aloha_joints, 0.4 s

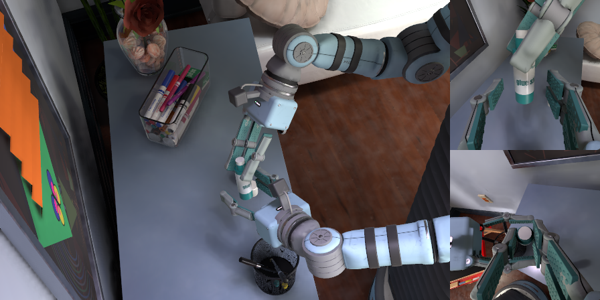R joints 31 -1 84 -152 82 -11, 556 -98 907, 49 48 -73, 36 -87 -33, 23. L joints 39 -12 38 60 -51 86, 560 -81 856, 42 -81 -40, -90 -41 -11, 64. Torso joints 368. Camera 619 504 1894, -3 -55 -84, -99 16 -7
[0.673, -0.214, 0.660, 1.044, -0.891, 1.493, 0.53, 0.544, -0.010, 1.464, -2.648, 1.436, -0.187, 0.19, 0.368]

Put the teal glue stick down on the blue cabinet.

[0.586, -0.190, 0.866, 0.983, -0.980, 1.601, 0.53, 0.543, 0.034, 1.451, -2.619, 1.428, -0.207, 0.00, 0.368]
